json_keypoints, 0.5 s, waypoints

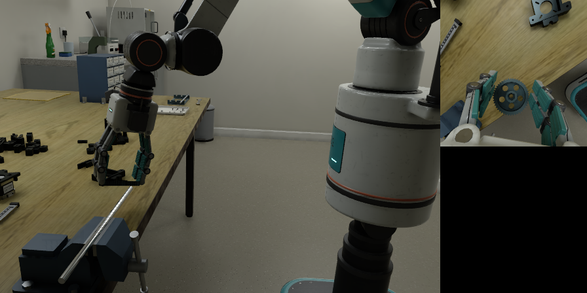R 657 323 82, 21 6 -98, -79 -58 -20, 70. Camera 415 1008 362, 5 -95 -30, -100 -7 4
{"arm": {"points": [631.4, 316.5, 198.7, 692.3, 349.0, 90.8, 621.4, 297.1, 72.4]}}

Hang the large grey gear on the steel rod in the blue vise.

{"arm": {"points": [619.2, 275.7, 207.0, 654.1, 332.2, 99.1, 573.3, 332.1, 103.3]}}
